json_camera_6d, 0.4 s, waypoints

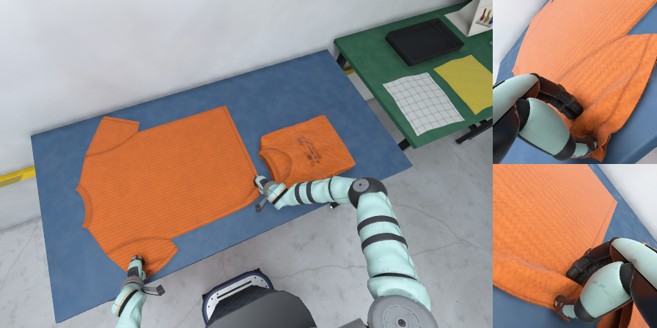R 52 101 1064, -7 40 91, -40 -85 34, 25, tips 14 23 103, 17 59 105, 4 61 104. L -363 371 916, -7 40 91, 40 85 -34, 32, tips 13 -18 104, 18 -62 105, 4 -64 105. Base. Camera 1821, 6 -41 -91
{"right": {"position": [0.052, 0.101, 1.064], "rotation": [-0.915, 0.341, -0.215, -0.397, -0.851, 0.344], "gripper": 0.025, "thumb": [0.014, 0.023, 0.103], "index": [0.017, 0.059, 0.105], "middle": [0.004, 0.061, 0.104]}, "left": {"position": [-0.363, 0.371, 0.916], "rotation": [0.913, -0.346, 0.217, 0.403, 0.849, -0.341], "gripper": 0.032, "thumb": [0.013, -0.018, 0.104], "index": [0.018, -0.062, 0.105], "middle": [0.004, -0.064, 0.105]}, "base": [0.000, 0.000, 0.000]}

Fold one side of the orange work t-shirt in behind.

{"right": {"position": [0.052, 0.103, 1.067], "rotation": [-0.915, 0.341, -0.215, -0.398, -0.848, 0.349], "gripper": 0.004, "thumb": [0.014, 0.032, 0.102], "index": [0.018, 0.050, 0.104], "middle": [0.004, 0.053, 0.104]}, "left": {"position": [-0.363, 0.371, 0.918], "rotation": [0.913, -0.347, 0.214, 0.404, 0.845, -0.350], "gripper": 0.034, "thumb": [0.013, -0.016, 0.104], "index": [0.018, -0.063, 0.105], "middle": [0.004, -0.062, 0.105]}, "base": [-0.001, 0.001, -0.001]}
